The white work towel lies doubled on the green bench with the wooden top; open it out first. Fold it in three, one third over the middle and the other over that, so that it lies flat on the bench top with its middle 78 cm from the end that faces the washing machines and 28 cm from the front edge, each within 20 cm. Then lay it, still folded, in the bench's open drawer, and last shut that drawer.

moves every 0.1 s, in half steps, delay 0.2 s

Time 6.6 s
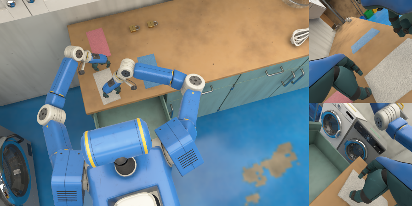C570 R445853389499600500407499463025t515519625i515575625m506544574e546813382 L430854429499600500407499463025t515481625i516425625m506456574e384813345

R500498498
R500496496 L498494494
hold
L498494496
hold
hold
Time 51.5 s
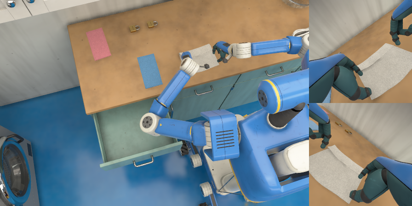C570 R586851446484598493461501592024t515520625i515575626m506544574e688803431 L547851432517598504526499403024t515481625i516426625m506456574e499830341

R504534502 L502534500
R504530500500498500500e500512496 L500530498
R502526498e500508498 L500524494
R502522496 L502520494500500500500
R502518496 L502518494
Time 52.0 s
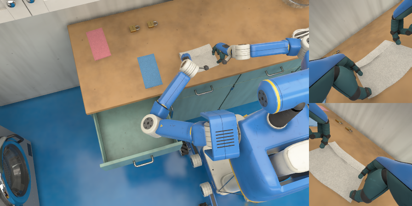C570 R586857446484598492460501592024t515520625i515575626m506544574e688805430 L547857433517598504526499404024t515481625i516426625m506456574e500832339

R502516498 L502516498
R502510498 L502510498
L502508498
Li499499500
hold
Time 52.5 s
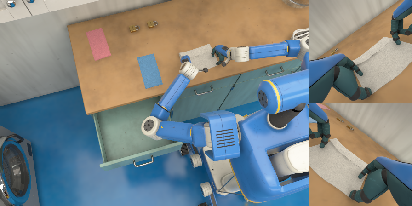C570 R586861446484598493460500592024t515520625i515574626m506544574e688807429 L547861432517598504526499404024t515481624i516426625m506456574e501833337

R502506500
Rt500506500i500495500 L500508500t500495500i500504500
R500508502 L500508502
R500508504i500494500 L498508504i500505500
R500508506t500501500i500497500 L498508504t500495500i500505500
Rt500506499i500494499 L498508504t500498500i500502500
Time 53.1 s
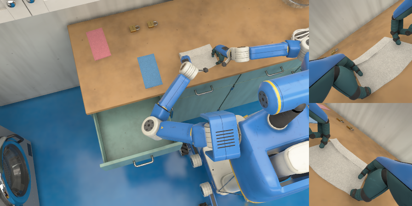C570 R586861446484598493460500592019t515524625i515573626m506544574e688807429 L547861432517598504526499404021t515478624i515428625m506456574e501834338

R500508504t500511497i501489497m500500497 L498508504t500493499i500507499m500500499
Rt500514497i501487497 L498508504t500488497i501512497m501500497
R500506502t500511497m500500497 Lt500486497i501513497
Rm500500497 Lt500489498m500500497
Rt500501500i500499500m500500497 Lm500500497
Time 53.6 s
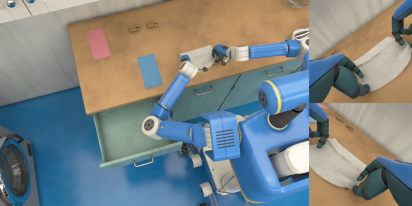C570 R586862447484598493460500592002t516535622i516560623m507544571e688807429 L547861433517598504526499404008t516470623i516437624m506457572e501833338

Rt500497501i500502501m500500497 Lt499497500i500502500m500500497
Rt499496502i499503502m500500497 Lt499499500i500501500m500500497
Rt499496502i499504502 Li500500501m500500497
Rm499500500 Lt499501501i500499501m500499498
Rm500500502 Lt499502501i500498501m500499500
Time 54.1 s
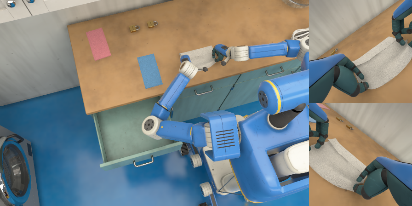C570 R586862447484598493460500592000t516536623i516558623m507544567e688807429 L547861433517598504526499404003t516466623i516440624m507456567e501834338

Rm500500503 Lm500500502
Rm500500503 Lm500501503
Rt500501500i500500501 L500506500t499498500i500502500
Rt500504499i500497499m500500499 Lt499496499i500504499m500500499
Ri500497499m500500497 L500506502i500504499m500500497
R500504502t500504499i500497499 Lt500495499i501505499
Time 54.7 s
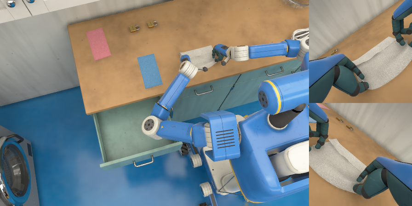C570 R586861447484598493460500592000t516536623i516559624m506544570e688807429 L547861433517598504526499404003t516466623i516440624m507457569e501834338

Rm500500497 L500504502m500500497
Rm500500497
R500502502m500500497 L500504502t499495499m500499498
R500500502i500498500m500501498 L500502502i500504499
Rm500501498 Lm500499499
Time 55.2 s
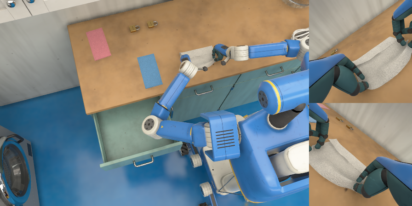C570 R586861448484598493460500592000t516539623i516557623m507544565e688807429 L547861434517598504526499404002t516465623i516441624m507456564e501834339

R500498502 L498500502t499495499i500505499
R500496502t500503500 L498498502
R500494502 L498496502t500494499
Rt500503499i501498499 Li501505499
Rt500504499i501497499 Lt499495499
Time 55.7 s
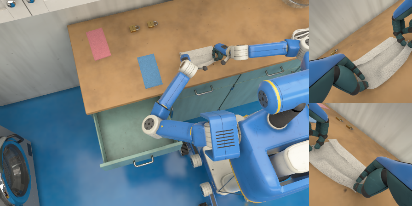C570 R586861448484598492460501592000t516539623i516556624m507545563e688807430 L546861434517598504526499404000t516464623i516442625m507455563e501833339

hold
Lt499496499i500505499
hold
Ri500497499 Li501505498
Lt500495499i501505498
R500494502496500498500 L500494502496500500500
R498488508488500494500 L498488506488500498500
R496480516480502490500 L496482514478500494500
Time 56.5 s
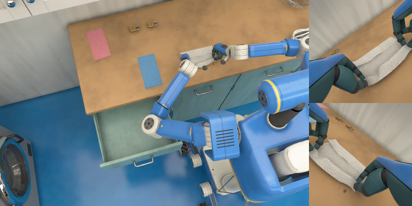C570 R586861448484598492460501592000t516540623i516556624m507545563e688807430 L546861434517598504526499404000t516460623i516444625m507455563e501833339

R492476522472502488500 L492476522470500490500i501506498
R490472526466500486500 L490472528464500490500
R490472528462500485500 L492472530462500491500
R490476530462500483500 L492478530460500491500
R488484534464500485500 L490484534462500489500
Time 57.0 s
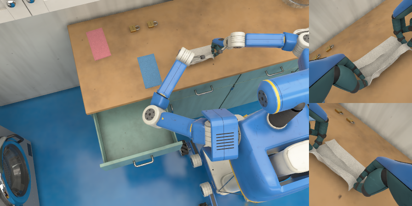C570 R584856452493596472461523589000t516541623i516556624m507545563e682802432 L545856438523596482526476406000t516460624i516444625m507455563e502829350

R486492536464500485500 L487492538462500489500
R485502540466500484500 L487500542464500490500
R487508538470500486500 L489508540468500492500
R490512532478500490500 L490512532476500494500
R494510520486500494500 L492508520484500496500
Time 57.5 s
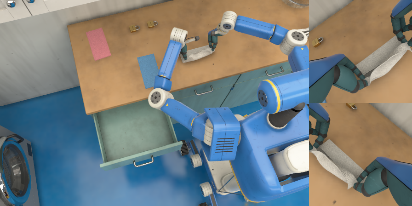C570 R581854460505583444467554577000t516541623i516556624m507545563e666799434 L542854446531583453522446419000t516460624i516444625m507455563e509820369

R498504508494500498500
hold
hold
L502498498
hold
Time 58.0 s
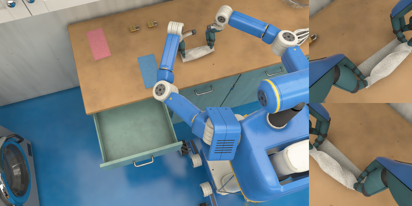C570 R580856464508577437469562572000t516541623i516556624m507545563e656799432 L541856450533577445521438425000t516460624i516445625m507455563e514816376

hold
hold
L502498498
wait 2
R502496500t499501500i500498500m500500501 L500498500t499497499i500504499
R502496502t499493501i499505501m500501503 L500496502t499505500i499496500m500501505
R500496502t499485501i499512501m500499508 Lt499514501i499487501m499501509
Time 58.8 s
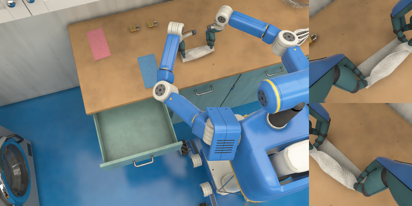C570 R580856464508577437469562572000t516540623i516556624m507545563e656799432 L541856450533577446521438424000t516460624i516445625m507455563e514817376

R500496502t499483501i499514501m500499509 L502496502t499517501i499484501m499501506
L500498502
R500496502m500499504 L500496502m500500502
Rm500500502 L500496502
R500496502i500501500 Lm500500502
